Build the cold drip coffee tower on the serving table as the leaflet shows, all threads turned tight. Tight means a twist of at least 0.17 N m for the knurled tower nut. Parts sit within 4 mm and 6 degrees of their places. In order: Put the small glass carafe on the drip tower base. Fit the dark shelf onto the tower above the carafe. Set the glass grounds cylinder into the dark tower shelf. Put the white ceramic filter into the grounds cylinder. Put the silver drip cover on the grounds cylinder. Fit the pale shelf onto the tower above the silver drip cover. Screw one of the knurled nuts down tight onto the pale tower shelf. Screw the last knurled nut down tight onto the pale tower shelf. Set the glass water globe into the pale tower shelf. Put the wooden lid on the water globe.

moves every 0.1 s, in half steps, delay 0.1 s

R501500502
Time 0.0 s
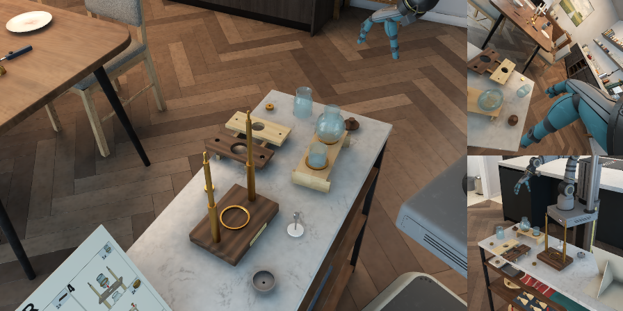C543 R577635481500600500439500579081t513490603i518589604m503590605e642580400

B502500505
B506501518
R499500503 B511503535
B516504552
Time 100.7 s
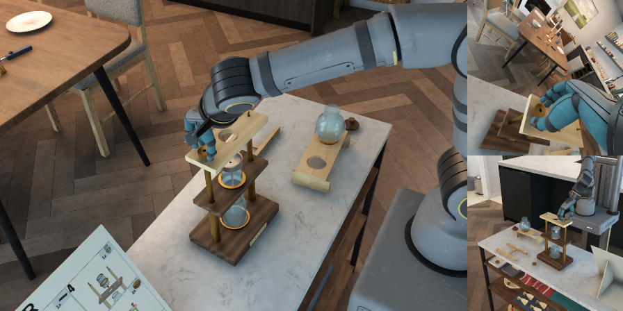C543 R479635398502600499429502571032t513517604i518561605m503562605e576568373

R499496504501384504500
R499496504501388504500
R497496505501386504500
R497498503500378502500
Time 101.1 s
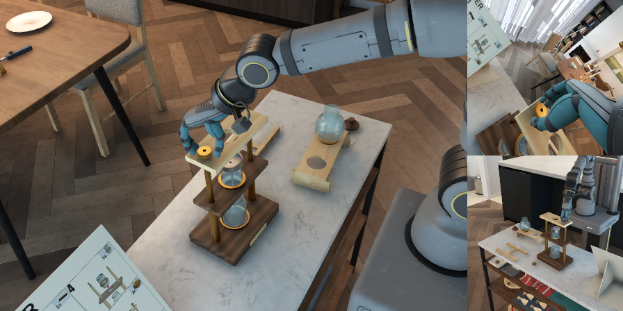C543 R479634398502600500401502516032t513517604i518561605m503562605e577568375

R497498503498366502500
R498498500498356502500
R498496500497350505500
R500498500497350503500
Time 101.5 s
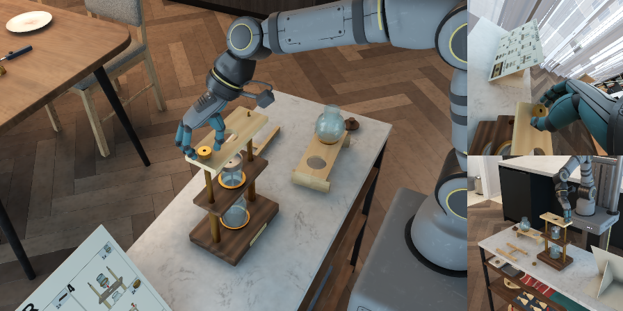C543 R479634398502600501410502457032t513517604i518561605m503562605e570570381

R500502502497350503500
R503508503498350500500
R503510505498352500500
R503508505500384500500
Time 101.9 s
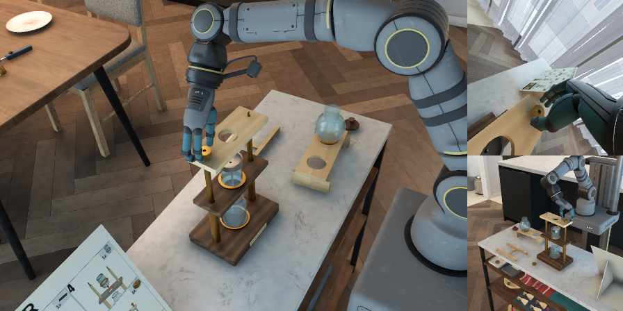C543 R479635398500600500479500402032t513517604i518561605m503562605e551584394

R503506503500428500500
R502502502500468500500
hold
R502498502
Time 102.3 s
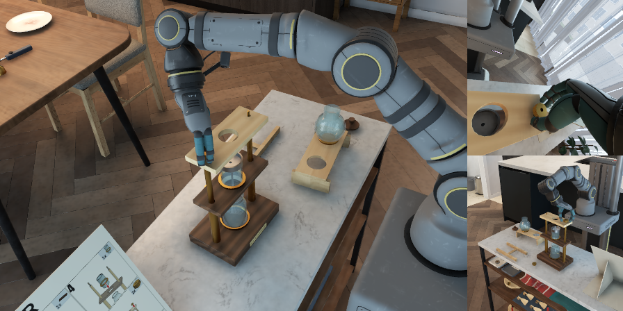C543 R479636399500600500520500402032t513517604i518561605m503562605e544592396

hold
Rt500504500i500497500m500496500
Rt500505500i500496500m500495500
Ri500496500
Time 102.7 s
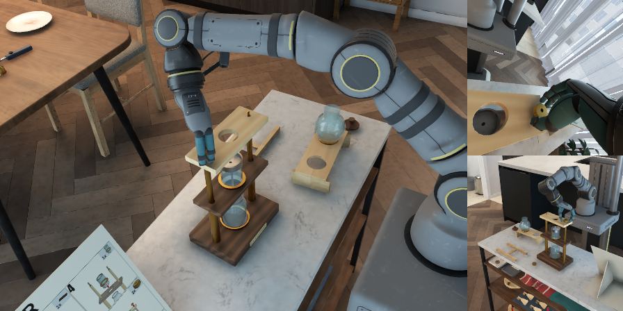C543 R479636399500600500520500402027t513520604i518559605m503559605e544592396

Rt500504500i500496500m500495500
Rt500499500i500496500m500496500
Rt499500500i500498500m500499500
Rt500504499
Rt500509498i499496499m500498499
